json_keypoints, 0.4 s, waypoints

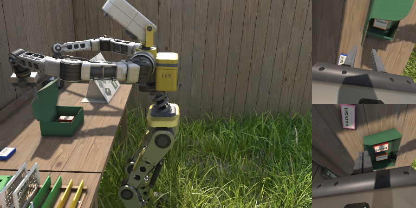R 578 -147 973, -2 30 -95, -100 1 2, 2. L 565 208 1019, 0 -30 -95, -100 -6 2, 36. Base. Camera -94 1491 1483, 5 -94 -35, -100 -6 2
{"right": {"points": [579.8, -182.8, 1088.1, 588.8, -147.3, 973.3, 567.1, -147.2, 973.7]}, "left": {"points": [565.9, 243.5, 1133.9, 537.5, 206.3, 1019.9, 593.4, 209.5, 1018.7]}, "base": [0.0, 0.0, 0.000]}

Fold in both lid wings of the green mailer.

{"right": {"points": [579.5, -182.6, 1088.2, 587.7, -147.1, 973.5, 567.7, -147.0, 973.8]}, "left": {"points": [567.1, 240.4, 1122.6, 539.9, 203.0, 1008.4, 595.8, 206.9, 1007.5]}, "base": [-0.2, 0.0, 0.000]}
